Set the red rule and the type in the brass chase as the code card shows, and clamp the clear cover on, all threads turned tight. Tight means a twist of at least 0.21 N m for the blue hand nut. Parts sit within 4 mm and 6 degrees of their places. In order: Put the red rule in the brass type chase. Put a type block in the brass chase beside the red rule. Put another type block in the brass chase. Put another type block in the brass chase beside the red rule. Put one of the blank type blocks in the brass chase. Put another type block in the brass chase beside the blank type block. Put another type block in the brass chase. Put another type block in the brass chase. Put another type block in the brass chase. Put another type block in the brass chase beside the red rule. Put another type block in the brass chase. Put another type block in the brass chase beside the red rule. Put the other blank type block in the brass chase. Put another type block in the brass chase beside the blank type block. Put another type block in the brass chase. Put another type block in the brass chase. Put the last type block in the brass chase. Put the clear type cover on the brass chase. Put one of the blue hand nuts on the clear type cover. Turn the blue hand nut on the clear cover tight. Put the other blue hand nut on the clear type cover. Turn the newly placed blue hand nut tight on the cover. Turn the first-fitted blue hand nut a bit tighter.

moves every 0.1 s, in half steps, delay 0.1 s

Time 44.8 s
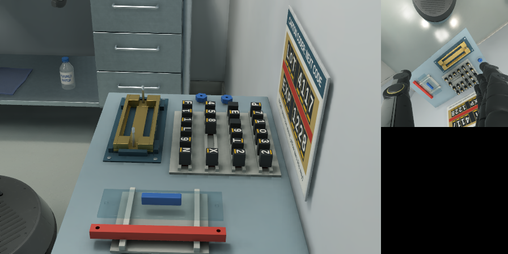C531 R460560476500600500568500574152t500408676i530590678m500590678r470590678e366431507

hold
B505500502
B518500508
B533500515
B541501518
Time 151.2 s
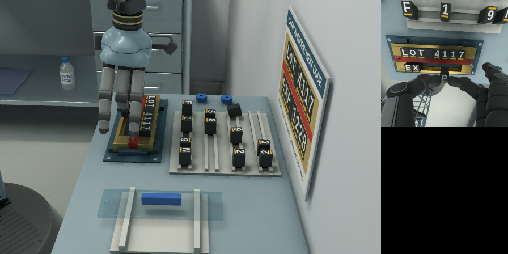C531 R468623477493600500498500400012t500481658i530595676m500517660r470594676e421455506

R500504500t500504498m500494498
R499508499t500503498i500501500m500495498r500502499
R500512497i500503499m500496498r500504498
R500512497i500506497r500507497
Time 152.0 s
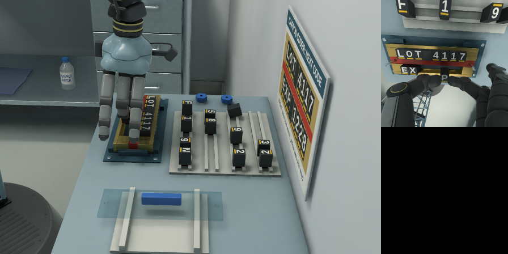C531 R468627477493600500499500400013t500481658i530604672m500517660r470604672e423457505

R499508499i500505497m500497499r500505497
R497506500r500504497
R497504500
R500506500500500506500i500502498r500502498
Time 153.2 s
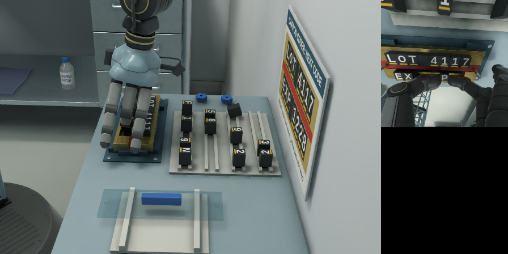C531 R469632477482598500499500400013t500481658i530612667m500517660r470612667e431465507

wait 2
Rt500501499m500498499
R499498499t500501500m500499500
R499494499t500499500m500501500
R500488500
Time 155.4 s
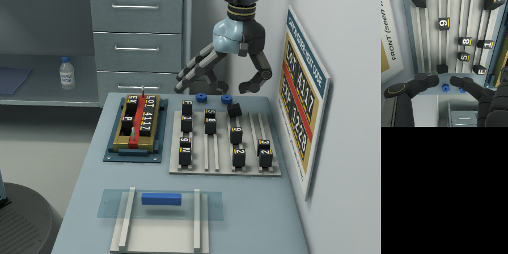C531 R529625496498600501400498506022t500477658i530625657m500522660r470624657e448488540

R499502499
hold
hold
R477496500t500501499m500498499
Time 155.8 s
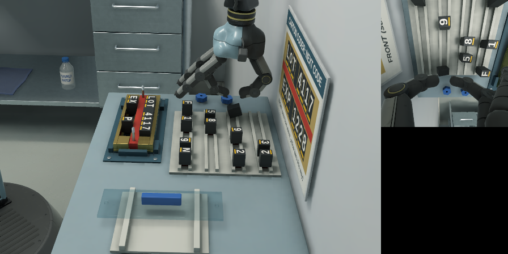C531 R529626495499600500400499506022t500477658i530625657m500522660r470624657e448489539

R453492500501498499500t500504498i500496503m500493497r500497503
R426492501501482499500t500501499i500500501m500498499r500501500
R415496501500462500500t500505498i500497503m500493497r500496503
R438498499500434503500t500500501i500503498m500502501r500501499
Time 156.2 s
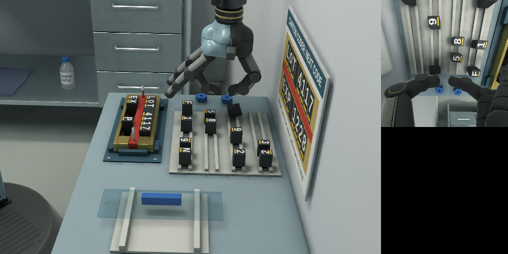C531 R520626496499600501400499501016t500479657i530622659m500517659r470624658e445482539

R473498501501412501500r500501499
R497500500501400501500r500503497
R501500499501396501500r500505496
R501500499501396501500r500505496
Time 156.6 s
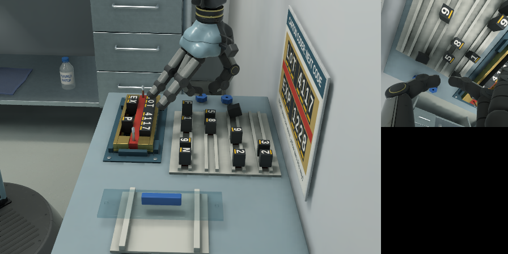C531 R512625496499600501416500446016t500479658i530625657m500519659r470621660e440474532

R501500499501396501500r500505496
R500500500501396501500
R500500500503396500500
R500500500503396500500
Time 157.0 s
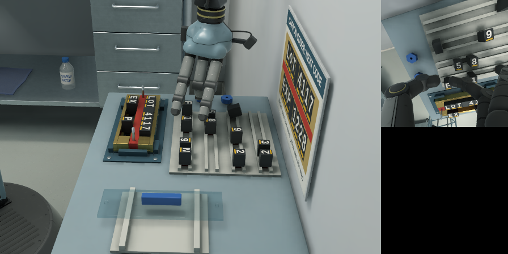C531 R512625496498600500478499402017t500479658i530625657m500519659r470625657e439473522

R501500499503396500500
R501500501503396500500
R500500500504396502500e490504440
R500500500501396501500
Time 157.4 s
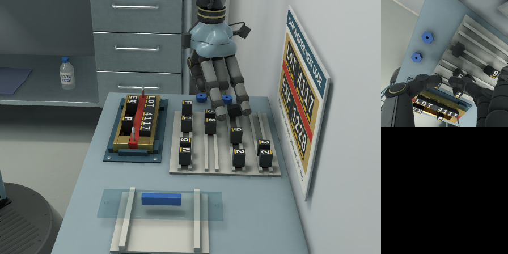C531 R513625496498600500552501415017t500479658i530625657m500519659r470623658e437472511

R501500499503398500500
R499500501503398500500
R499500499503396500500
R500500500503396500500
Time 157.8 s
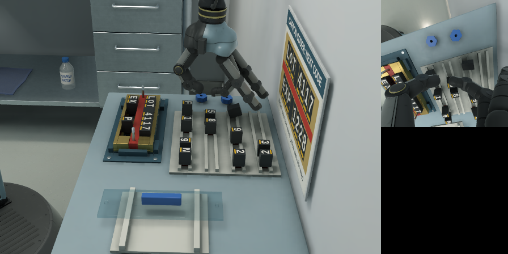C531 R513625496498600500597502474017t500479658i530625657m500519659r470623658e435473500

R501500501503396500500
R500500500501398501500e488520445
R499500499501400501500
R501500499504402502500
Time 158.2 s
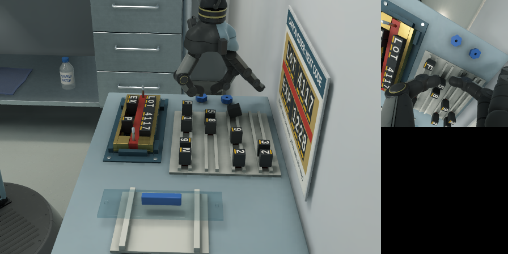C531 R513625496498600500587502549017t500479658i530625657m500519659r470623658e432476489

R503500500504402502500
R513502499503404500500
R530500499503406500500
R552502500503430500500
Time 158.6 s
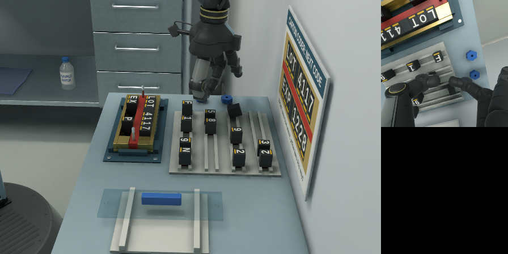C531 R514625496497600500533501594017t500479658i530625657m500519659r470623658e430481479

R575502500501464499500
R574500499
R557500501
R533500499500500500500
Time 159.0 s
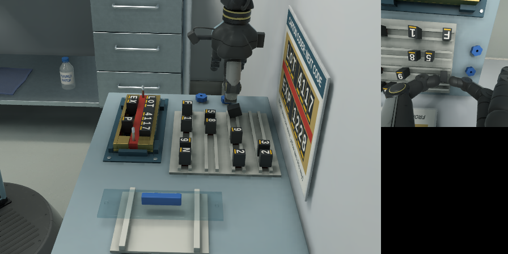C531 R528625496497600501500499600017t500479658i530625657m500519659r470623658e435492477

hold
hold
hold
hold
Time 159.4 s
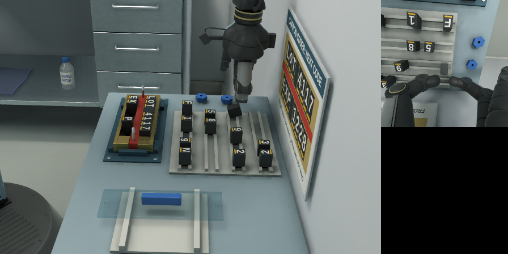C531 R532625496497600501500499600017t500479658i530625657m500519659r470623658e437495478

R500504500
R500508500499502499500
R499510499
R499510499
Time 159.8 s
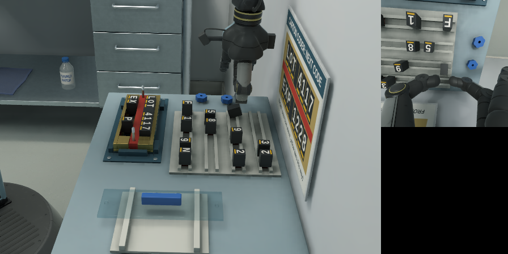C531 R532626496497600500501500600017t500479658i530625657m500519659r470623658e437495479

R499512499
R499512499
R499510499
R499510499
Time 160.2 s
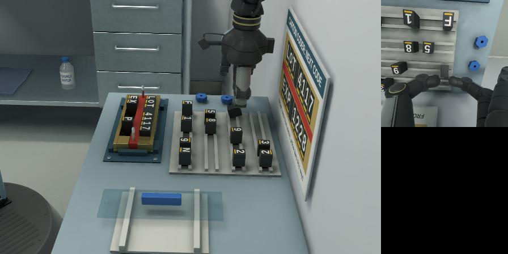C531 R532629495498600500501500600017t500479658i530625657m500519659r470623658e438496479

R500512500
R500512500
R499510501
R499508501
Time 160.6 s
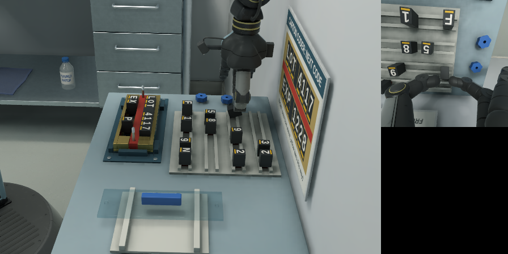C531 R532631495498600500501500600017t500479658i530625657m500519659r470623658e439498479

R500508500
R500506500
R500504500
hold
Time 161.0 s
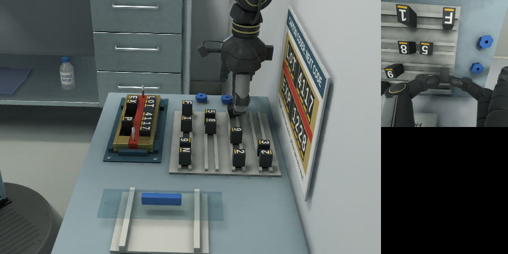C531 R532633495498600500501500600017t500479658i530625657m500519659r470623658e439499479

hold
Rt500501500
R499500499t500505500m500496501
R499502499
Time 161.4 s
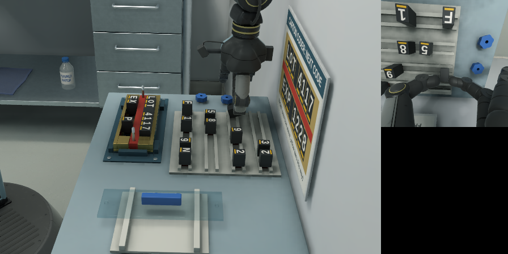C531 R532633495498600500501500600017t500479658i530625657m500519659r470623658e439499479

Rt500499500m500499500
Rt500500499i500499501m500498498r500501499
R500500500t500502498i500496503m500495497r500498502
R500496500i500494505m500496498r500495504
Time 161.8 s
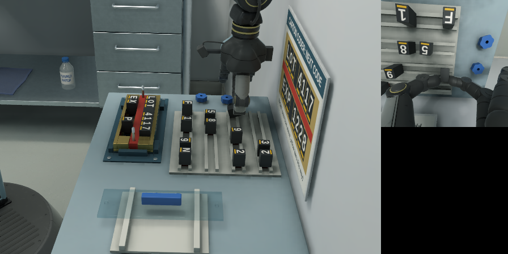C531 R531633495498600500501500600015t500480658i530624657m500518660r470623659e439499479

R500494500i500493506m500496498r500494505
R500492500t500503499i500492506r500495504
R500486500i500492506m500496499r500496503
R500478500t500502499m500498499
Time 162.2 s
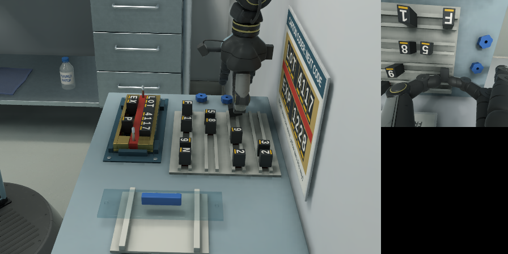C531 R532632495498600500501500600013t500481657i530615665m500517659r470614666e439498479

R499472499i500495503m500498500
R500464500r500503497
R500456500
R499456501m500497499r500505496
